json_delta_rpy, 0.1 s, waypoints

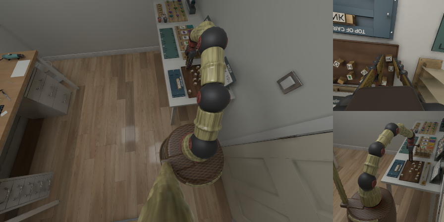R 742 -209 61, 1 0 -100, 100 4 1, 31. Base. Camera 35 175 869, 35 -9 -93, -25 -97 0

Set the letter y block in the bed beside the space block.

{"arm": {"position": {"x": 1.0, "y": 3.9, "z": -4.0}, "rotation": {"roll": 0.0, "pitch": 0.0, "yaw": -0.1}}, "base": {"forward": 0.3, "left": -0.2, "turn_left": 0.1}}
